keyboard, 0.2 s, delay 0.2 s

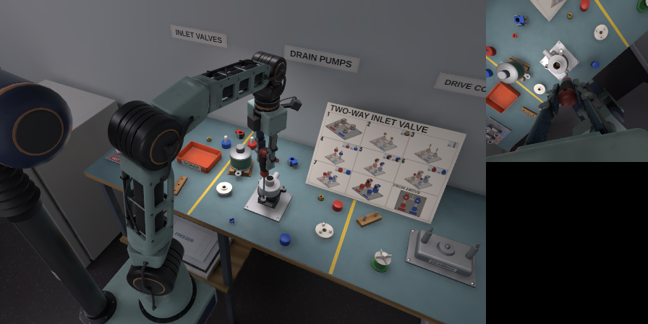R 52 625 695, 1 100 0, 55 0 -83, 31. Base. Camera 868, -1 68 74, 100 2 0

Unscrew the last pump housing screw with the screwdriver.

> r5 s1 e7 x30
